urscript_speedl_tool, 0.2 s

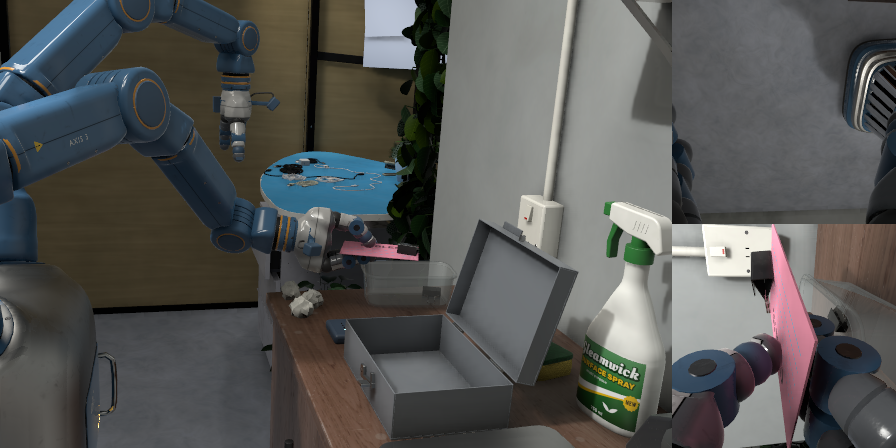R 62 344 1158, 99 14 7, -14 99 0, 0, tips 0 -11 116, 15 9 120, -15 9 120. L -198 235 1480, 0 100 0, 24 0 -97, 115, tips 0 72 116, 15 -71 117, -15 -71 117. Camera 449, 1 26 97, 100 -5 0

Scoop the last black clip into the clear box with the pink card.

speedl(in_tool([-0.091, -0.002, 0.044, -0.14, -0.25, -0.01]), a=5) # right
rq_move(255) # right
set_thumb([0.000, 0.000, 0.000]) # right
set_index([0.000, 0.000, 0.000]) # right
set_middle([0.000, 0.000, 0.000]) # right
speedl(in_tool([0.000, 0.000, 0.000, 0.00, 0.00, 0.00]), a=5) # left
rq_move(0) # left
set_thumb([0.000, 0.000, 0.000]) # left
set_index([0.000, 0.000, 0.000]) # left
set_middle([0.000, 0.000, 0.000]) # left
